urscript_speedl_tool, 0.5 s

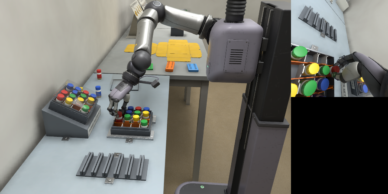R -96 466 840, -11 99 9, -72 -1 -69, 16, tips 12 25 105, 20 54 105, 5 54 106, -9 36 47. Base. Camera 533, 0 43 90, 100 0 0

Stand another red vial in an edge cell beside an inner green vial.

speedl(in_tool([0.001, 0.000, 0.012, 0.00, 0.00, 0.00]), a=5)
rq_move(252)
set_thumb([0.002, 0.001, -0.002])
set_index([0.000, 0.000, 0.000])
set_middle([0.000, 0.000, 0.000])
set_ring([0.000, 0.000, 0.000])
set_base([0.000, 0.000, 0.000])
